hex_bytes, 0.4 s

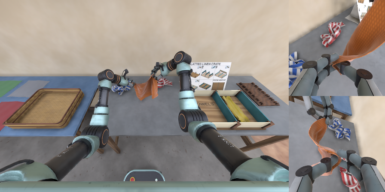R 66 419 578, -59 71 39, 0 -47 88, 0, tips 0 -6 142, 12 8 144, -12 9 145. L -86 489 567, 56 66 50, 63 4 -77, 0, tips 0 4 146, 12 -4 147, -12 -4 148. Base. Head 0 48. Camera 732, 0 74 67, 100 0 0

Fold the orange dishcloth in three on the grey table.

7807BA80981F7F8788FFF8008008008008008008008008008397EC7D17D3789974FFF800800800800800800800800800800800800800800
